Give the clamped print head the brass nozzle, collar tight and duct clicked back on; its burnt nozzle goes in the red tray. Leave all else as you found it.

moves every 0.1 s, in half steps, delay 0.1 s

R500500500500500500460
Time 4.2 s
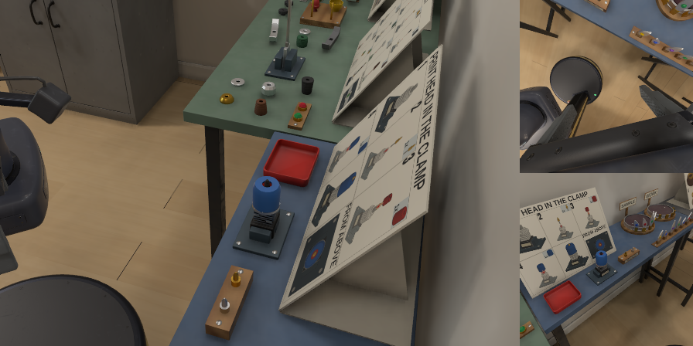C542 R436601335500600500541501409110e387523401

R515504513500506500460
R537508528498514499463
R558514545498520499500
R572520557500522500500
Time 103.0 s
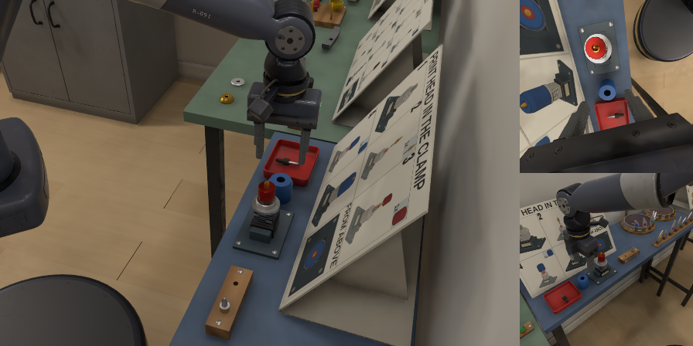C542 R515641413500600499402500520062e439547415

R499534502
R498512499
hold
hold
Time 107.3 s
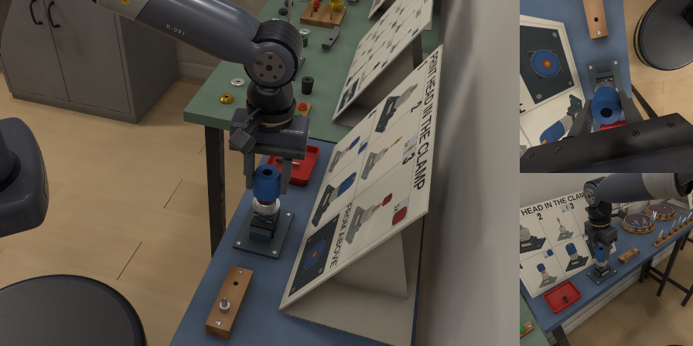C542 R508640392500600500402500520044e434543406

R498522499
R498518501
R498510501
hold
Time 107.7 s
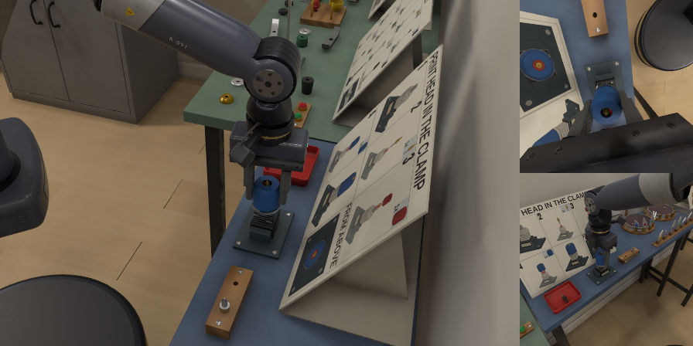C542 R508644392500600500402500520044e435544406

hold
R498508499
R498514499
R498520499
R500526500
hold
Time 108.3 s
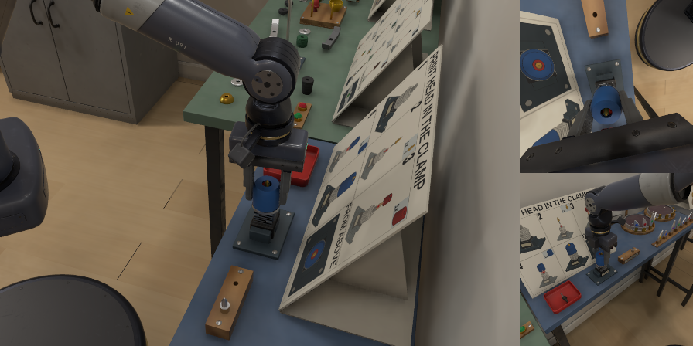C542 R508644391500600500402500520044e436544405

hold
R499508502
R499496502
R498492501
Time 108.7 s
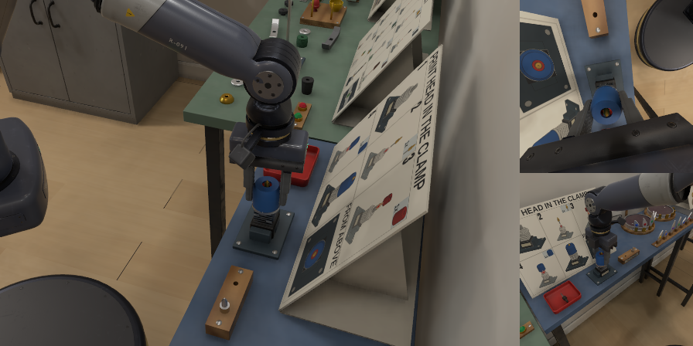C542 R508644391500600500402500520044e435544405

hold
hold
R499494502
R499498502500502500522
hold
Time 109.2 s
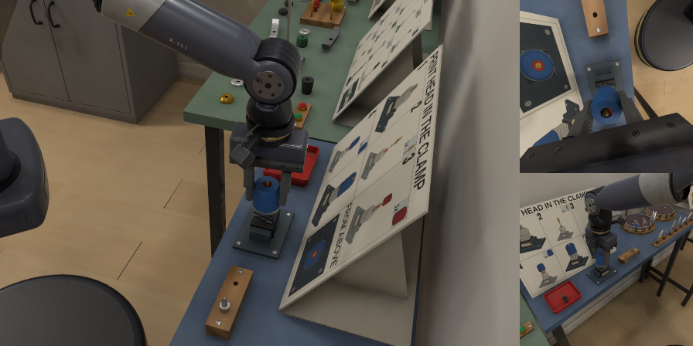C542 R508644392500600500402500520046e435544405

hold
R498498499
hold
hold
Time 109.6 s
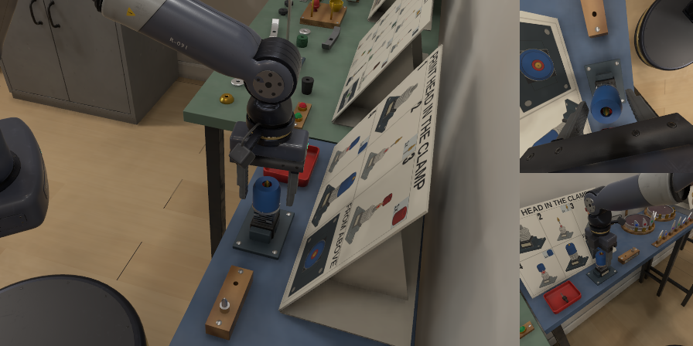C542 R508644392500600500402500520066e435544406

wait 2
R498472499500500500524
R498442499
R493418502
R488406505
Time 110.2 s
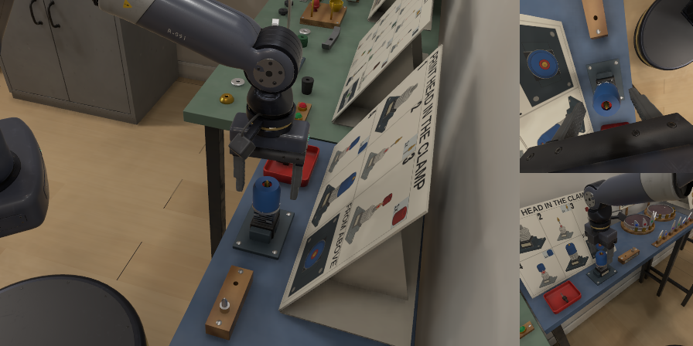C542 R508636392500600500402500520086e431541406

R470408510
R452418515
R447432515
R454450513
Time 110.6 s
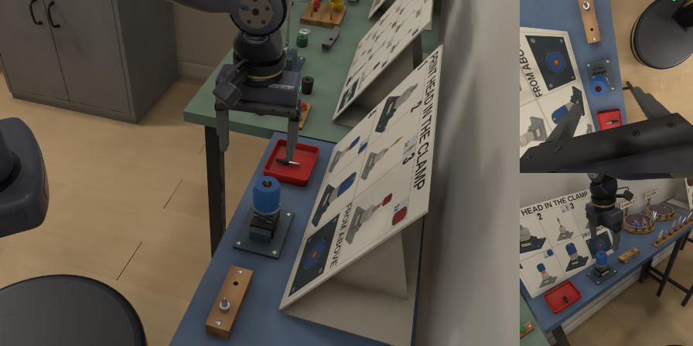C542 R501617394500600500402500521090e419532409

R472472508
hold
hold
hold
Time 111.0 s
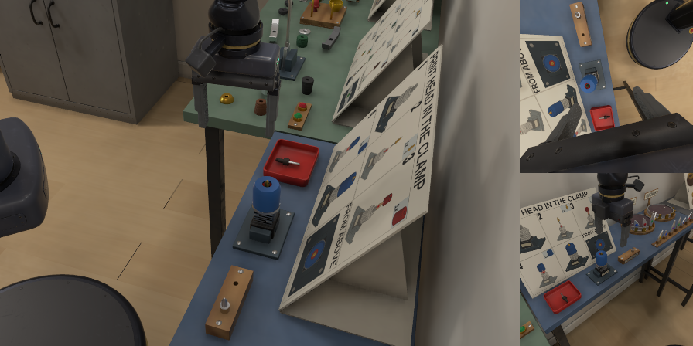C542 R496612396500600500402500520090e416530410

hold
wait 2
R499500498
hold
hold
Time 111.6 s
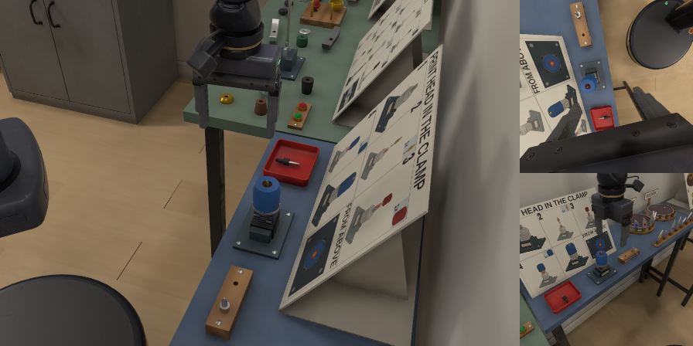C542 R496612395500600500402500520090e416530410

hold
hold
hold
hold
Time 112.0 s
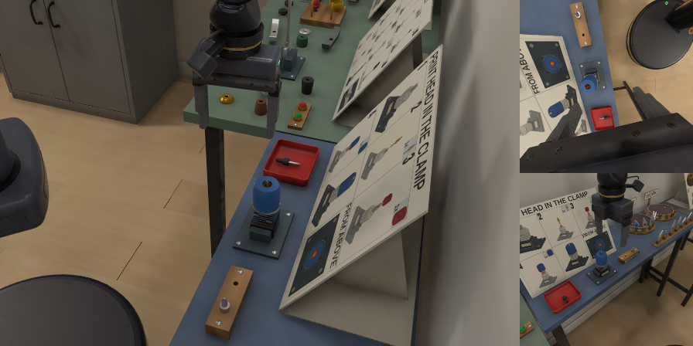C542 R496612395500600500402500520090e416530410

hold
hold
hold
hold
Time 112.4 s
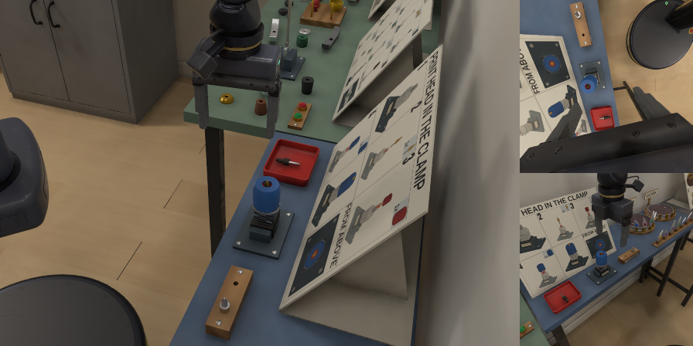C542 R496612395500600500402500520090e416530410

done
